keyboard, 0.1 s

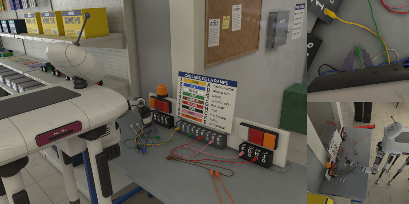R -30 751 1467, 41 91 -5, -10 -1 -100, 28. Base. Camera 800, -2 35 94, 100 6 0

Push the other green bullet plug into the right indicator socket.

> d2 f8
